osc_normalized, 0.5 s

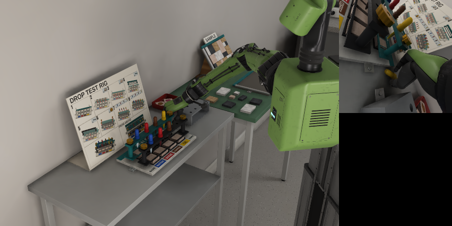R 354 -652 6, 21 -27 -94, 96 22 15, 15, tips 15 25 124, 15 68 125, 6 43 74, -10 40 66. Base. Camera 603 1047 972, -13 -87 -47, -99 15 0

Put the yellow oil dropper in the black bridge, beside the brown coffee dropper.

[0.001, -0.003, -0.001, 0.000, 0.000, 0.000, 0.88, 0.001, 0.039, 0.002, 0.003, -0.040, 0.001, 0.000, 0.000, 0.000, 0.000, 0.000, 0.000, 0.000, 0.000, 0.000]
